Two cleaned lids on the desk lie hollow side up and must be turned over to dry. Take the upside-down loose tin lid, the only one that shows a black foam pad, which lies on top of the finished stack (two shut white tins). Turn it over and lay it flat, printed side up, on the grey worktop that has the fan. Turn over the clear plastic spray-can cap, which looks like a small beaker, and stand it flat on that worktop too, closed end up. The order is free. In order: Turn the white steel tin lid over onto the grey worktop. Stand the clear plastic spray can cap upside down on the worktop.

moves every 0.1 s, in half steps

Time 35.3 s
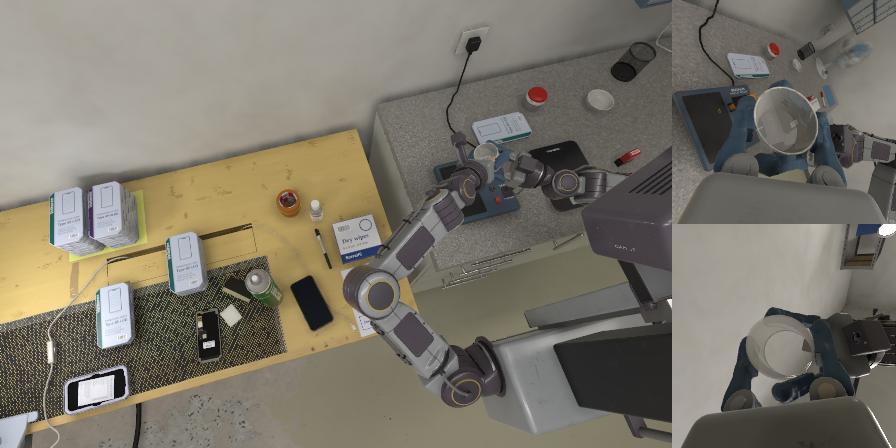C569 R584690362407492536463513408057e690675324 L589690363561537569575446463056e514668280

hold
hold
R498500499500498500490
R498500499500498500490
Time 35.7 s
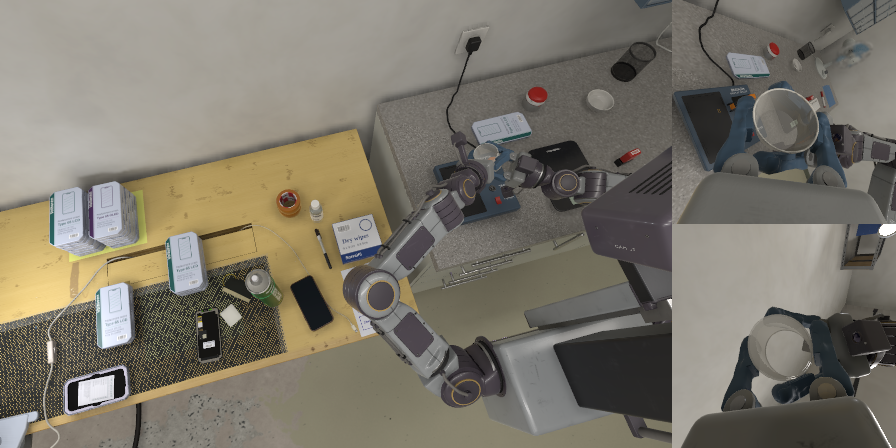C569 R584690362407492536463513408053e690675324 L589690363561537569575446463058e514668280

R500500497500500500494
hold
hold
hold
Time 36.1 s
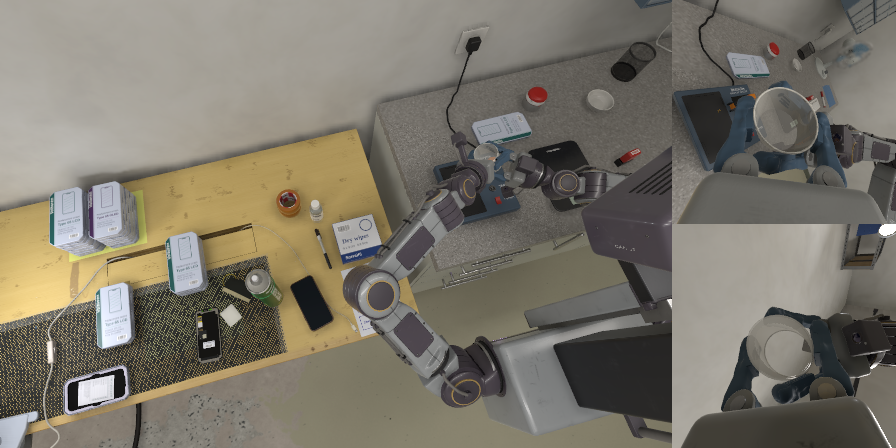C569 R584690361407492536463513408054e690675324 L589690363562537569575446463058e514668280

R498500499500498500490 L500500503500500500514
hold
hold
R500500500500500500496 L502500501
